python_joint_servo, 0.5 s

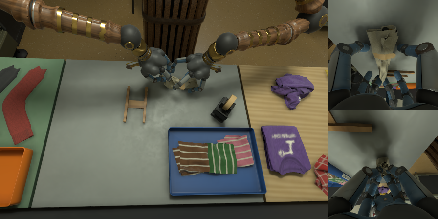R joints 57 76 -134 136 45 -42 -42, 362 -54 75, 1 51 -86, -70 62 36, 3, tips 0 -10 180, 13 3 180, -2 13 177, -15 1 179. L joints 75 51 -132 134 41 -66 -58, 360 32 44, 5 -47 -88, 65 69 -33, 112, tips 0 66 179, 66 0 179, 0 -66 179, -65 0 179. Torso joints 428. Base. Camera 824 -112 800, -37 7 -93, 1 100 7
right.servo_j([1.001, 1.323, -2.342, 2.373, 0.786, -0.740, -0.741])
right.gripper.move(0.003)
right.move_thumb(0.000, -0.010, 0.180)
right.move_index(0.013, 0.003, 0.180)
right.move_middle(-0.002, 0.013, 0.177)
right.move_ring(-0.015, 0.001, 0.179)
left.servo_j([1.313, 0.884, -2.302, 2.336, 0.716, -1.159, -1.020])
left.gripper.move(0.112)
left.move_thumb(0.000, 0.066, 0.179)
left.move_index(0.066, 0.000, 0.179)
left.move_middle(0.000, -0.066, 0.179)
left.move_ring(-0.065, 0.000, 0.179)
torso.move(0.428)
base.move(0.000, 0.000, 0.000)

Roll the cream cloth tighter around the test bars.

right.servo_j([1.002, 1.324, -2.342, 2.374, 0.788, -0.739, -0.741])
right.gripper.move(0.000)
right.move_thumb(0.000, 0.016, 0.162)
right.move_index(-0.024, 0.000, 0.153)
right.move_middle(0.000, -0.016, 0.156)
right.move_ring(0.021, 0.000, 0.153)
left.servo_j([1.315, 0.884, -2.312, 2.322, 0.711, -1.142, -1.026])
left.gripper.move(0.099)
left.move_thumb(0.000, 0.058, 0.179)
left.move_index(0.057, 0.000, 0.179)
left.move_middle(0.000, -0.057, 0.179)
left.move_ring(-0.057, 0.000, 0.179)
